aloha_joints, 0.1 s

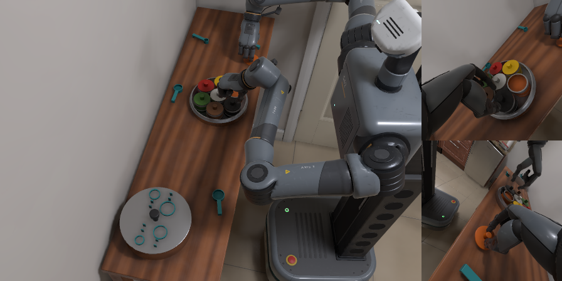R joints -38 79 30 111 118 -75 -76, 356 -453 26, 0 -1 -100, 26 97 0, 5, tips 17 31 123, 25 60 125, 6 44 75, -13 40 67. L joints 75 19 -77 112 38 -83 79, 434 -197 88, 1 0 -100, -87 49 -1, 19, tips 16 -20 123, 25 -68 125, 6 -44 67, -13 -42 60. Torso joints 646. Base. Camera 491 737 1209, 1 -56 -83, -100 -1 0
[1.309, 0.325, -1.350, 1.952, 0.670, -1.443, 1.382, 0.20, 0.016, -0.020, 0.123, 0.025, -0.068, 0.125, 0.006, -0.044, 0.067, -0.013, -0.042, 0.060, -0.662, 1.375, 0.525, 1.943, 2.060, -1.313, -1.333, 0.05, 0.017, 0.031, 0.123, 0.025, 0.060, 0.125, 0.006, 0.044, 0.075, -0.013, 0.040, 0.067, 0.646, 0.000, 0.000, 0.000]

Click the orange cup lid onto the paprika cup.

[1.302, 0.437, -1.299, 2.028, 0.711, -1.466, 1.366, 0.32, 0.016, -0.012, 0.123, 0.026, -0.077, 0.125, 0.006, -0.044, 0.073, -0.014, -0.040, 0.064, -0.660, 1.376, 0.520, 1.944, 2.058, -1.309, -1.332, 0.01, 0.017, 0.032, 0.123, 0.025, 0.057, 0.125, 0.006, 0.044, 0.075, -0.013, 0.040, 0.067, 0.647, 0.000, 0.000, 0.000]
